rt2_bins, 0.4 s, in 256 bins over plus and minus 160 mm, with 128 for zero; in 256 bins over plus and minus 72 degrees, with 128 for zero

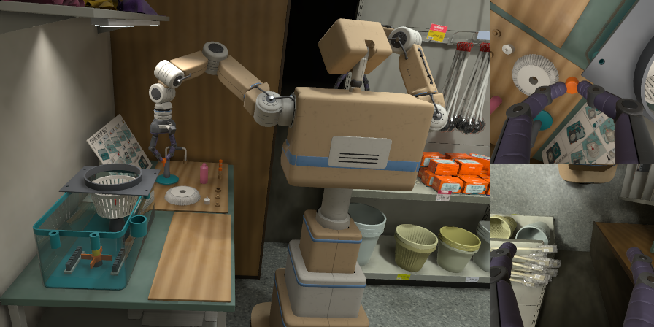R 390 -119 474, 0 0 -100, 0 100 0, 126, tips 0 -74 146, 0 74 147. L 77 642 241, 0 -1 -100, -59 81 -1, 11, tips 0 14 146, 0 -14 147. Base. Camera -1134 435 711, 93 -7 -37, -5 -100 7

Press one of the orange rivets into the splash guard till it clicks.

0 128 128 128 128 128 128 0 128 128 128 128 128 128 100 143 128 128 128 141 255 128 128 128 128 128 128 128 128 128
